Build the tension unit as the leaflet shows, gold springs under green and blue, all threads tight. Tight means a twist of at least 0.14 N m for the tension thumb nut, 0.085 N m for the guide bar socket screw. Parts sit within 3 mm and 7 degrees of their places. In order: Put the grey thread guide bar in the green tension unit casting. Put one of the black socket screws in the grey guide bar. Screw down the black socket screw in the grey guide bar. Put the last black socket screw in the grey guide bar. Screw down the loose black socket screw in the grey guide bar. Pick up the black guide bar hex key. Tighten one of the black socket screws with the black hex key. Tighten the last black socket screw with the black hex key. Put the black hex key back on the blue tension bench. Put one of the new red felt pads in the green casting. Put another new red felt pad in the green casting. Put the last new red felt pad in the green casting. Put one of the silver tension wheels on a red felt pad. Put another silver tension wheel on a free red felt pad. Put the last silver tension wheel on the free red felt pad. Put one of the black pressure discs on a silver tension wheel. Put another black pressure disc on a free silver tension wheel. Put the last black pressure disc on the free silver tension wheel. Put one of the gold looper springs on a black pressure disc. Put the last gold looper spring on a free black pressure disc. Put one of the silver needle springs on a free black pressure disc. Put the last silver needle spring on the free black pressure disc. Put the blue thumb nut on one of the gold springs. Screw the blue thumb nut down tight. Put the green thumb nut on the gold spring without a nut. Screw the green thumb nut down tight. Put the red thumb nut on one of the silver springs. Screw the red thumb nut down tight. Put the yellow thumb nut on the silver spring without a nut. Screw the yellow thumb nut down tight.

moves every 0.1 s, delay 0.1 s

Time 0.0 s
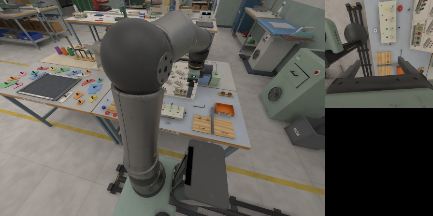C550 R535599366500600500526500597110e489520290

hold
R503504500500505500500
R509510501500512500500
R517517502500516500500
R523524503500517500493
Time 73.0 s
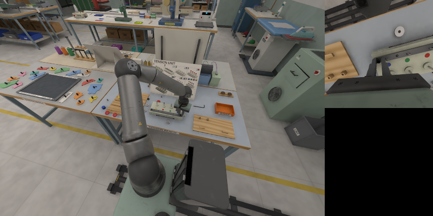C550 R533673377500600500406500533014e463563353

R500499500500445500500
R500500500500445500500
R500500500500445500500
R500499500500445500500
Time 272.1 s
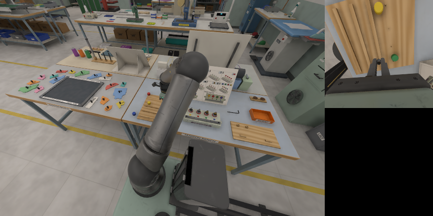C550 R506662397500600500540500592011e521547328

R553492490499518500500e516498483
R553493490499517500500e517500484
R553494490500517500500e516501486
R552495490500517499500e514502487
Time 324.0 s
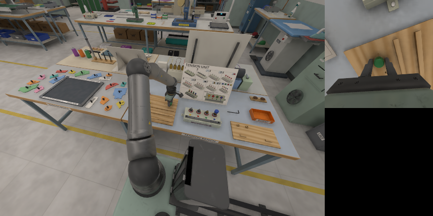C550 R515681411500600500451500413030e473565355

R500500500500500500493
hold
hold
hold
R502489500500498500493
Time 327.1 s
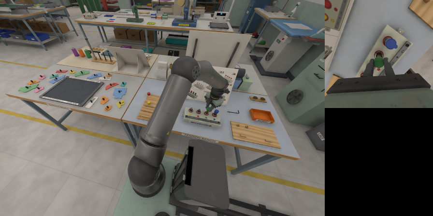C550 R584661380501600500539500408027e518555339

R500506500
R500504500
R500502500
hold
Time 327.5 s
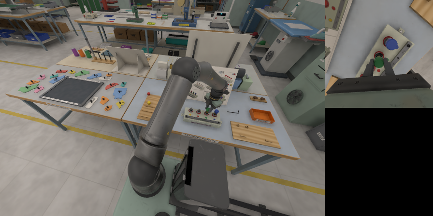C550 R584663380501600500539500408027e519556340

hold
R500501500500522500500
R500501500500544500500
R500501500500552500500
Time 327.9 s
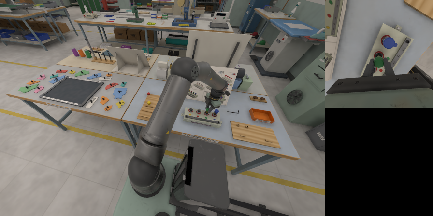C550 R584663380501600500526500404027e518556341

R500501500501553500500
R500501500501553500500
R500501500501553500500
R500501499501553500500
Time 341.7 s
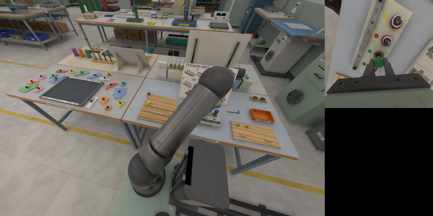C550 R584663380500600500476500597027e539554320

R499500500500552501500
R500500500500554501500
R500500500500555500500
R500500500500555500500
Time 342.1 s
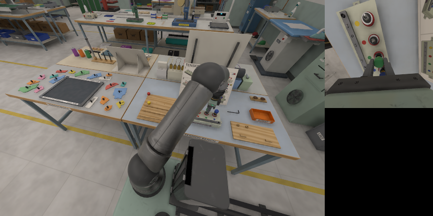C550 R584663380500600500551500586027e534553325

R499500500500554500500
R499500500500554500500
R500500500500554501500
R500501500500555501500
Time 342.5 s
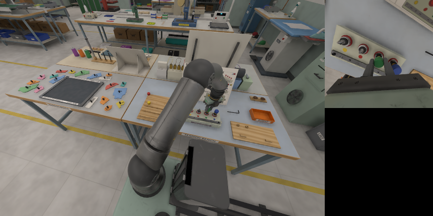C550 R584663380500600500598500520027e528553331

R500501500500555500500
R500501500500554500500
R500501500500554501500
R500501500500555501500
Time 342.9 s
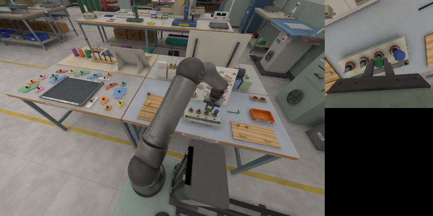C550 R584663380500600500586500450027e522555336

R500501500500555500500
R500501500500554500500
R500501500500554500500e491506510
R500501500500554500500
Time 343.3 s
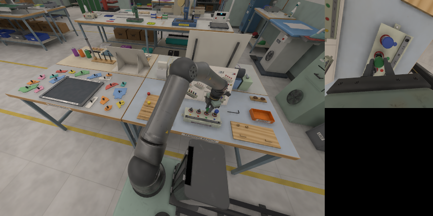C550 R584663380500600500511500401027e517557342

R500501500500555500500
R500501500500555500500
R500501500500554500500
R500501500500554500500
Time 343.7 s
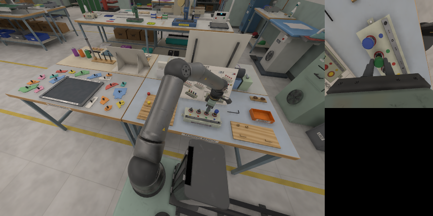C550 R584663380500600500434500425027e512561347

R500501500500555500500
R500501500500555500500
R500501500500555500500
R500501500500554500500
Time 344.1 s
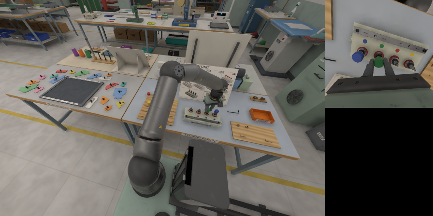C550 R584663380500600500400500499027e508565352

R500501500500554500500
R500501500500553500500
R499501500500536500500
R499501500500514500500
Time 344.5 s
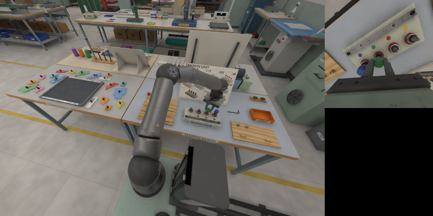C550 R584663380500600500428500570027e504571356

hold
hold
R500501500500500500514
R499501500500500500506
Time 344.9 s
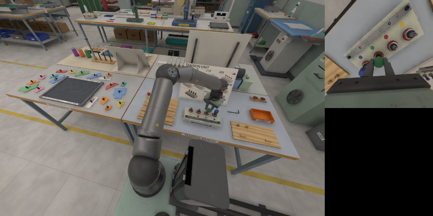C550 R584663380500600500433500574027e503571356

hold
R500500500
R501500500500491500500
R501500500500470500500
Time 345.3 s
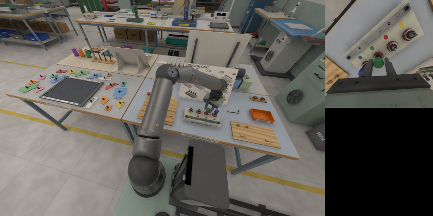C550 R584664380500600500432500573033e503571356

R500499500500452500500
R500499500500446500500
R500500500500446500500
R501500500500445500500
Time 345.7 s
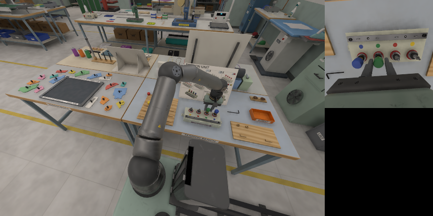C550 R584664381500600500401500512033e506567353

R500500500500445500500
R500499500500446500500
R500499500500446500500
R500500500500445500500
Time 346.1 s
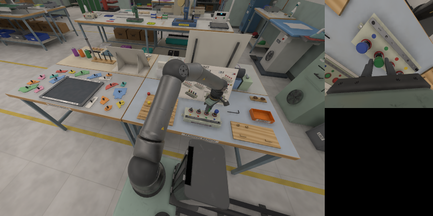C550 R584663381500600500418500442033e511562348

R500500500500446500500
R500500499500446500500
R500499500500445500500
R500500500500445500500
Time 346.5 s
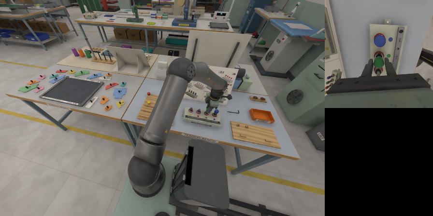C550 R584663380500600500498500400033e516558343

R500500501500446500500
R500500500500446500500
R500500500500446500500
R500499500500446500500
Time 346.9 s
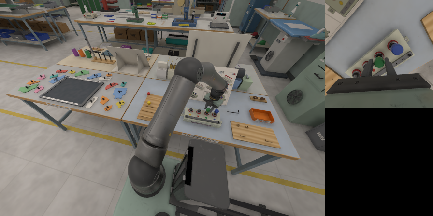C550 R584663381500600500573500431033e521555338

R500499500500445500500
R500500500500445500500
R500500499500446500500
R500500500500446500500
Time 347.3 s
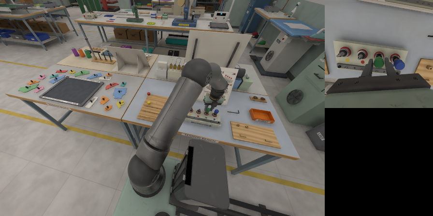C550 R584663381500600500600500508033e526554332

R500500500500446500500
R500500500500446500500
R500500500500445500500
R500500500500445500500
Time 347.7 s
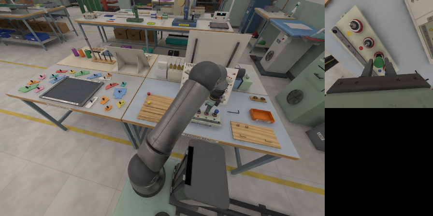C550 R584663381500600500561500579033e532553327

R500500500500446500500
R500500499501446500500
R500500500501454500500
R500500500500476500500
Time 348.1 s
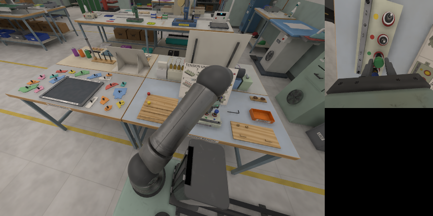C550 R584663380500600500485500599033e537554322

R500500500500493500500
hold
R500500500500501500493
hold
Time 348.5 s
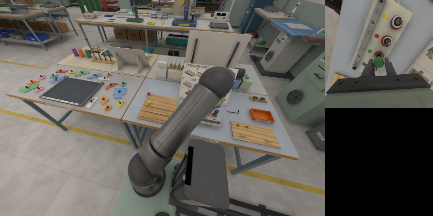C550 R584663380500600500471500596032e539554320

R500500500500500500493
hold
R500500500500509500493
R500500500500530500500
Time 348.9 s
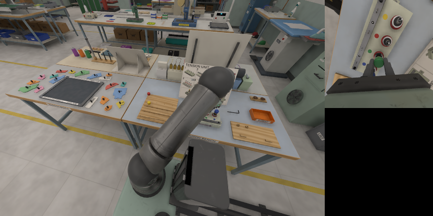C550 R584663380500600500473500596027e539554320

R500500500500547500500
R500500500500554500500
R500500500500555500500
R500500500500554500500
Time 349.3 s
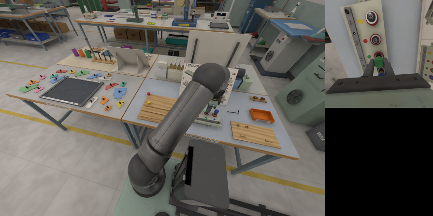C550 R584663380500600500542500591027e534553324

R500500500500554500500
R500500500500555500500
R500500500500555500500
R500500500500554500500
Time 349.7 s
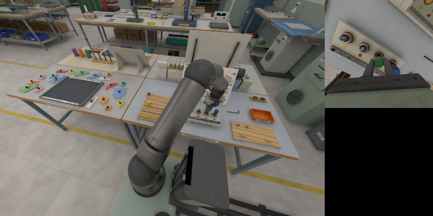C550 R584663380500600500595500530027e529553330

R500500500500554500500
R500500500500554500500
R500500500500554500500
R499501500500555501500
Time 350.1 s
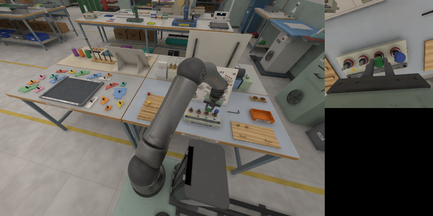C550 R584663380500600500591500459027e523555336

R499501500500555501500
R499501500500554500500
R499501500500554500500
R499501500500555501500
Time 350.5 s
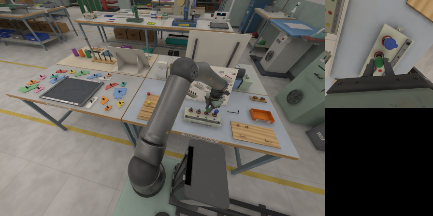C550 R584663380500600500521500402027e517557341

R499501500500555501500
R499501500500554500500
R499501500500554500500
R499501500500555500500
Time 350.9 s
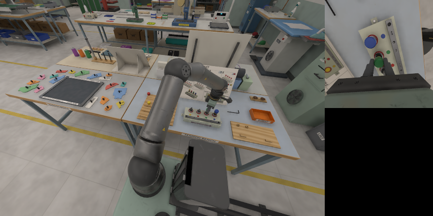C550 R584663380500600500442500419027e512561347

R499501500500554500500
R499501500500554500500
R499501500500555500500
R500501500500555500500
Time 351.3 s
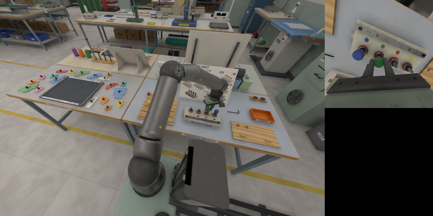C550 R584663380500600500401500489027e507565352

R500501500500554500500
R500501500500554500500
R500501501500546500500
R500501501500525500500
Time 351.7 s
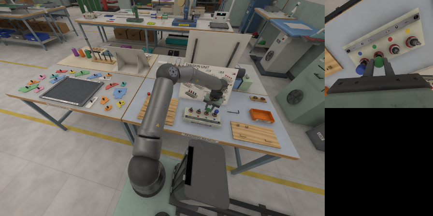C550 R584663380500600500423500564027e504571356

hold
hold
R500501500500500500515
R500501500500500500506
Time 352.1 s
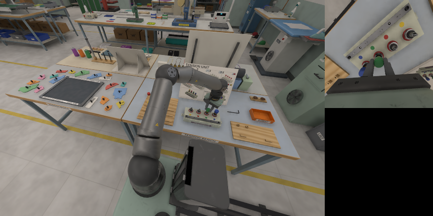C550 R584663380500600500433500574027e503572357

R500501500500498500500
R500500500500481500500
R500499500500459500500
R500499500500448500500
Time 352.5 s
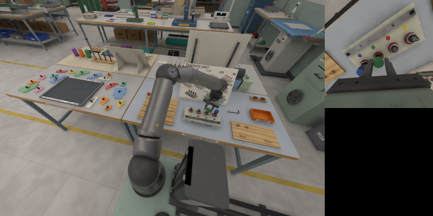C550 R584664381500600500419500559033e503571356

R501500500500445500500
R500500500500445500500
R500499500500446500500
R500500500500446500500
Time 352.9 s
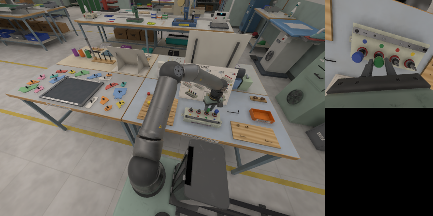C550 R584663381500600500400500490033e507566352

R500500500500445500500
R500499500500445500500
R500500500500446501500
R501500500500446500500
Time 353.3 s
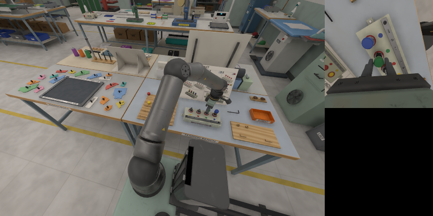C550 R584663381500600500440500420033e512561347

R500500499500446500500
R499499500500446500500
R500500500500445500500
R500500500500445500500
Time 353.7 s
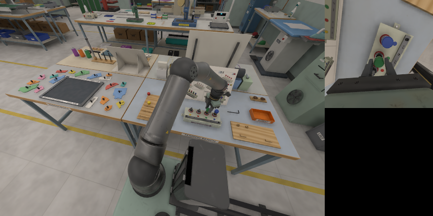C550 R584663381500600500529500404033e517557342

R500500500500446500500
R500500500500446500500
R500499500500445500500
R500499500500446500500
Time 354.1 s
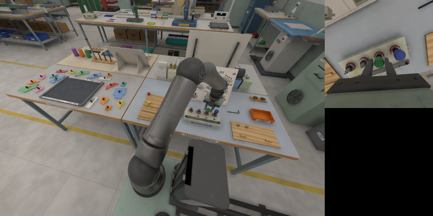C550 R584663380500600500590500457033e522555336

R500500500500446500500
R500500500500446500500
R500500500500445500500
R500500500500445500500
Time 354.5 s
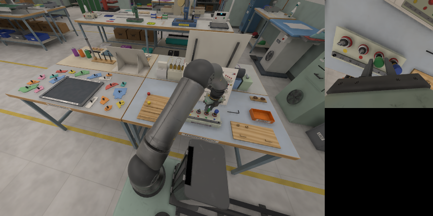C550 R584663381500600500593500538033e528554331

R500500500500446500500
R500500500500446500500
R500500500500446500500
R500500500500446500500
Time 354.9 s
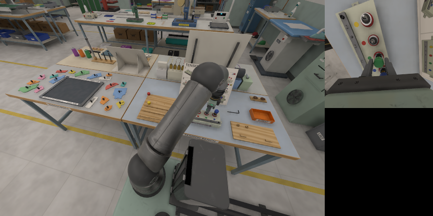C550 R584663381500600500534500594033e533553326

R500500500500447500500
R500500500501464500500
R500500500501486500500
hold
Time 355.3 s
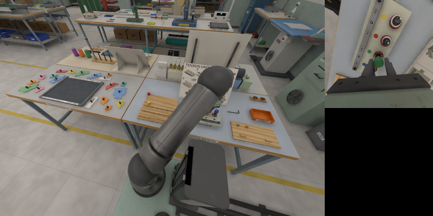C550 R584663381500600500472500596033e538554321

R500500500500500500493
hold
R500500500500500500493
hold
